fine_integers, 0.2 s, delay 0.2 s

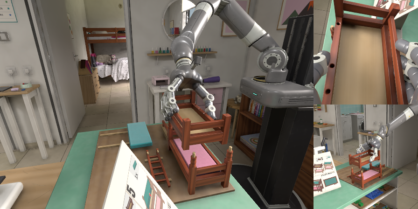R 527 349 218, 1 76 -65, 97 15 19, 117, tips 0 -74 176, 30 59 178, 0 66 178, -30 64 178. Base. Camera 639 842 438, -1 -93 -36, -100 2 -2
52729,34860,21827,-15299,-19355,-9002,11698,0,-7438,17567,3034,5899,17807,0,6590,17787,-3034,6441,17774,0,0,0

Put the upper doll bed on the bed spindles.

51195,34904,21546,-15222,-19398,-9034,10194,0,-5848,17773,3034,5804,17812,0,5491,17880,-3034,5529,17801,0,-1,0
